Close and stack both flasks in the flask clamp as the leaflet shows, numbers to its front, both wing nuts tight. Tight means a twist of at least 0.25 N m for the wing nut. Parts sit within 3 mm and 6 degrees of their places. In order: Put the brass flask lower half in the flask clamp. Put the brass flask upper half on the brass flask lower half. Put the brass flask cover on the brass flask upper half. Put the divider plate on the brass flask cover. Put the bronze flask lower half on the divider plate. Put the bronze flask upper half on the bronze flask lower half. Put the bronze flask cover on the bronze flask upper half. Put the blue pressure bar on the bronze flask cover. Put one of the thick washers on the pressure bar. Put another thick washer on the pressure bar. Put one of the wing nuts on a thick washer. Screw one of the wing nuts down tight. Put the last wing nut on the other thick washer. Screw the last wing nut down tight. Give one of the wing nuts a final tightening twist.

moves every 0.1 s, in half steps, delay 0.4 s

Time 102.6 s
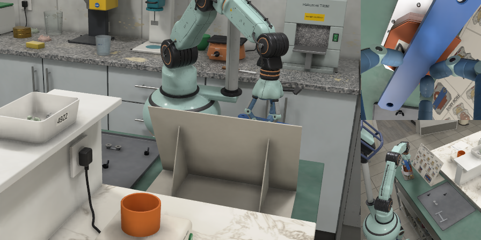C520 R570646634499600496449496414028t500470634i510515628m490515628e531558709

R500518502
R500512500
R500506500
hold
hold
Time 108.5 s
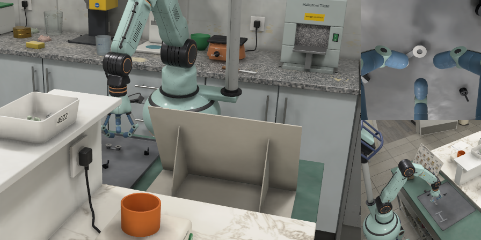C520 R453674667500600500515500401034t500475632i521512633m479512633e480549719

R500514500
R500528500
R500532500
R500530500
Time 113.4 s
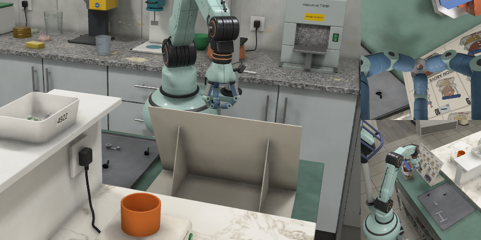C520 R540635640499600500515500401016t500483632i513508632m487507632e516547718

R600500472
R600502472
R598514472
R589528474
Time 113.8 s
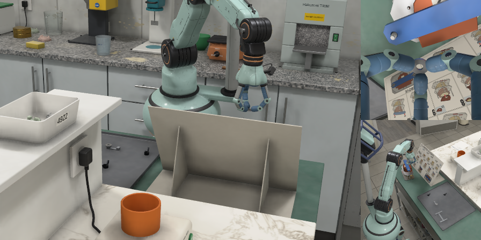C520 R562635633499600500515500401016t500483632i513508632m487507632e528557709

R555540485
R521544493
R502528498t500503498m503496498
hold
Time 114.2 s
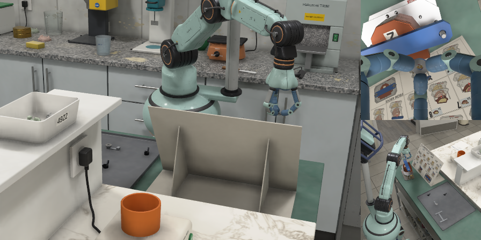C520 R584636627499600500515500401016t500483632i513508632m487507632e542574701

hold
hold
R500504500500500498500
R498510498
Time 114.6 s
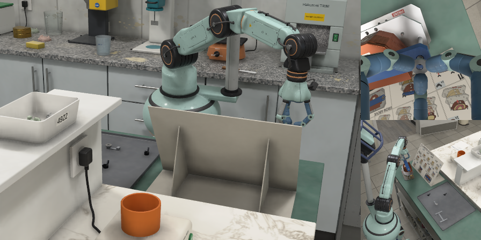C520 R589644625500600500515500401016t500483633i513508632m486507632e544577700

R498512498500500498500
R500514500
R500516500
R500514500i497497498m503498498
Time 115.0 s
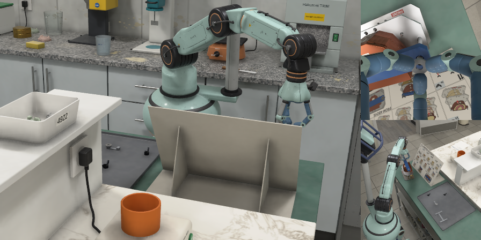C520 R589644625501600500515499401016t500483633i513508632m486507632e543577700

hold
hold
Rt500502499i498497498
Rt500501499i499499499m501499499
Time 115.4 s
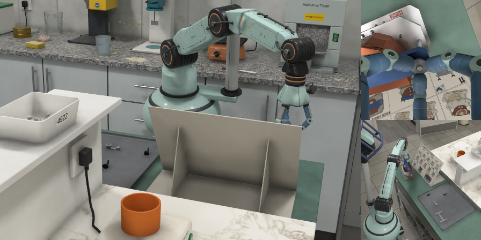C520 R589647625501600500515500401016t500483632i513508632m486506632e543577699

Rt500499500i501501500m499501500
R500502500t500497500i503502500m497502500
Rt500494500i505503500m495503500
Rt500494500i507504500m492505500
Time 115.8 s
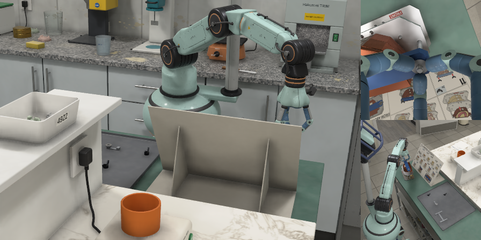C520 R589648625501600500515499401016t500483632i513507633m486507632e543577699

Rm493504501
Rt500498501m496503501
Rm498502501
Rm500501500
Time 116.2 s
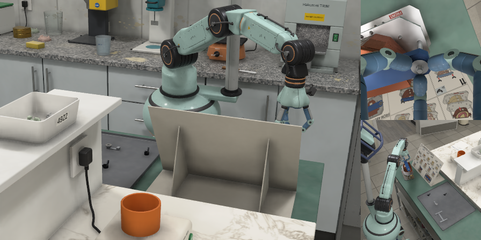C520 R589648625501600500515499401026t500477632i518510632m482509632e543577699

Rm501500500
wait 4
R500502500t500499501
hold
hold
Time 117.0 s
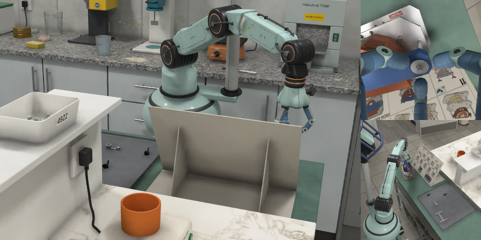C520 R589648625501600500515499401032t500476632i521512632m479512633e543577699

R500480498
R498456500500500502500
R476440508500502502500
R451440514500504502500t500501499
R423460522500506500500
R404486527502508500500
R396498529502510500500
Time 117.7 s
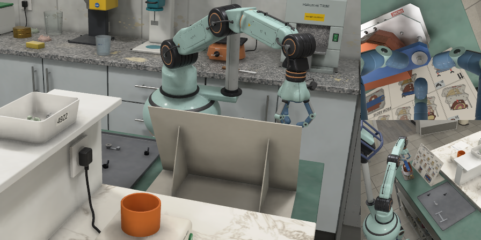C520 R587640626500600500515499401033t500475633i521512632m479512633e542574701

R398500530500510500500
R398500530500510502500
R396498529502510502500
R396500529502510500500
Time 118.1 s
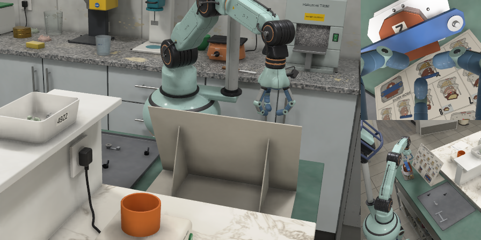C520 R567635632500600500509500400032t500476632i521512632m479512633e529558708

R396502529502510500500
R396504529502510502500
R400508528500510502500
R400512528500508502500
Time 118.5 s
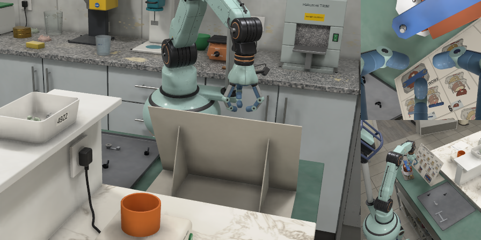C520 R545635638501600500501499400032t500476632i521512632m479512633e517547717

R398514530502508502500
R398518530502510502500
R400522528500510500500
R400524528500510500500
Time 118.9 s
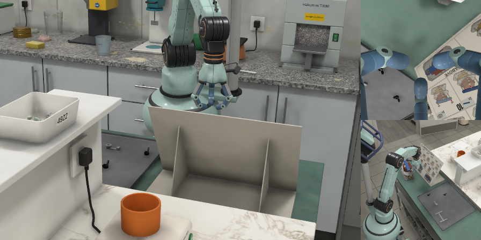C520 R523637645500600499495499400032t500476632i521512632m479512633e507542724

R400526528500510502500
R400528528500510502500
R400530528502510502500t500499500
R400530528502510502500
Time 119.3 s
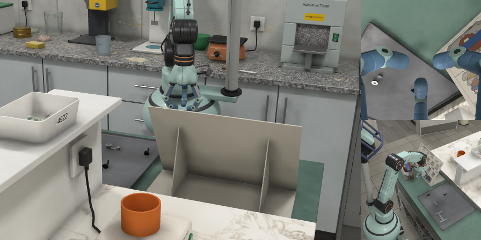C520 R501642652501600500487500401032t500476632i521512632m479512633e500539729

R400532528500510502500
R404532527500508502500
R406536527500510502500
R406544527500510502500
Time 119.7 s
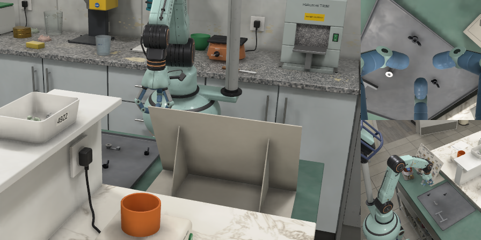C520 R479648659500600500480500402033t500475632i521512632m479512633e494539730

R411554524500510502500
R424568520502512502500
R439578516502512502500
R462572510500510502500
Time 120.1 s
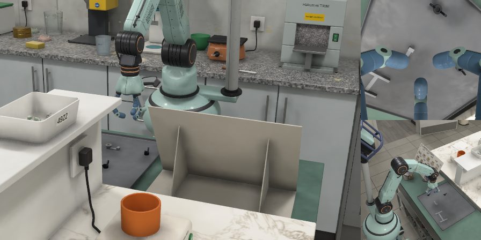C520 R458656665500600500473500404033t500475632i521512632m479512633e486541728

R483558505
R495532503500502502500
R500510500
hold
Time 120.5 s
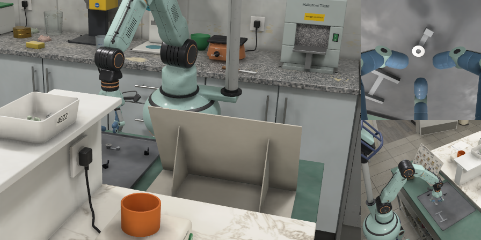C520 R445672669500600500465500406033t500475632i521512632m479512633e478548721

hold
R500514500
R500528500
R502532500
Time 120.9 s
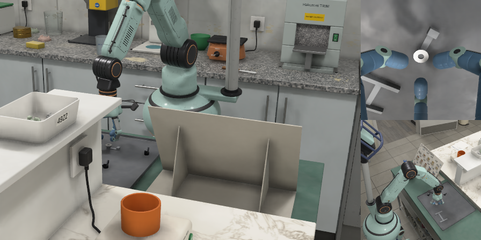C520 R444676669499600500464500407033t500475632i521512632m479512633e476550719

R502528500
R500518500
hold
hold
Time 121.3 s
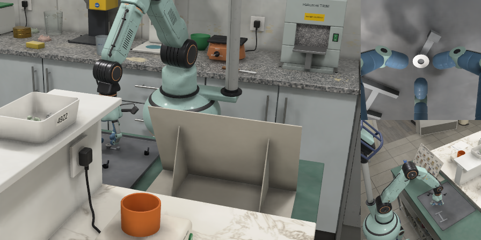C520 R444680669499600500464500407033t500475632i521512632m479512633e475552717

Rt500505500i496498500m504498500
hold
Rt500505500i496498500m504497500
Rt500503500i496498500m504497500
Rt500503500i496498500m504497500
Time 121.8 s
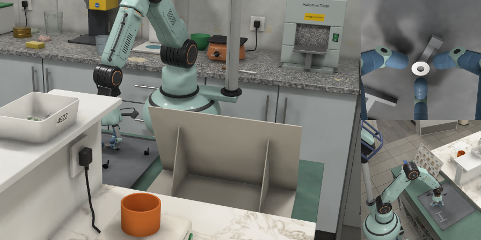C520 R444683669499600500464500407031t500476632i520512632m480512633e474553716

Rt500503500i496497500m505498500
Rt500504500i496497500m505498500
Rt500500499i499499499m501500499
Rt500501498i496498497m504498497
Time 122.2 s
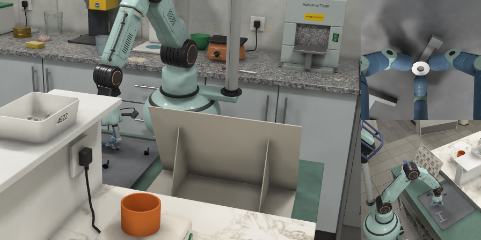C520 R444683669499600500464500407019t500482632i515509633m485508633e474553716

Rt500502498i495498496m504497496
Rt500503499m505497497
hold
hold
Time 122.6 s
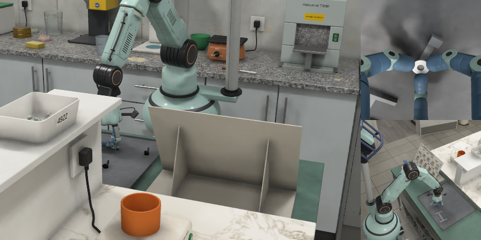C520 R444683669499600500464500407016t500483632i514508632m487508633e474553716

R500490500
R500476500
R504456499
R514438498
